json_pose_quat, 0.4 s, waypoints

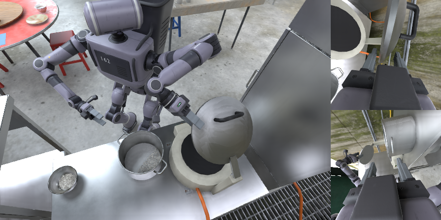R 395 48 175, 14 99 -8, -1 -8 -100, 61. L 356 543 449, 6 87 -48, 42 41 81, 50. Camera 695 554 974, -54 -22 -82, -42 91 3
{"right": {"position": [0.395, 0.048, 0.175], "rotation": [0.677, -0.733, 0.052, -0.047], "gripper": 0.061}, "left": {"position": [0.356, 0.543, 0.449], "rotation": [0.081, -0.200, -0.837, -0.503], "gripper": 0.050}}

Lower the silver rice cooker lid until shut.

{"right": {"position": [0.395, 0.048, 0.174]}, "left": {"position": [0.337, 0.529, 0.392], "rotation": [0.020, -0.076, -0.862, -0.501], "gripper": 0.073}}
